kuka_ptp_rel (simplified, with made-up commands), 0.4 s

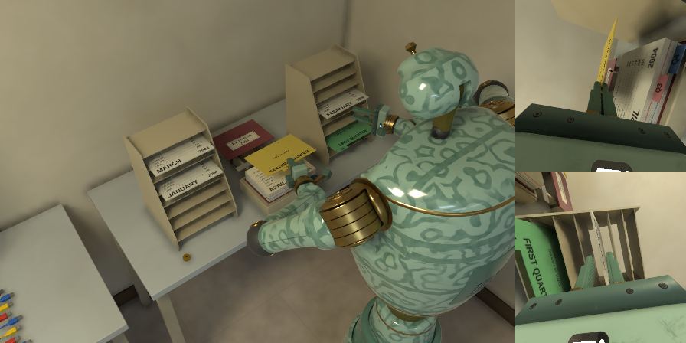R joints 61 58 -103 83 -74 -50 -91, 581 -326 994, 93 36 -1, 1 0 100, 22. L joints 47 20 -90 85 115 61 3, 552 2 957, 94 -33 -12, -13 -1 -99, 1. Torso joints 424. Base. Camera -390 722 2041, 62 -38 -69, -57 -82 -6

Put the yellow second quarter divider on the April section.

L: PTP_REL {A1 -1.74, A2 -1.38, A3 -0.32, A4 -4.72, A5 -3.65, A6 -1.53, A7 4.66}
L: GRIP(0.0)
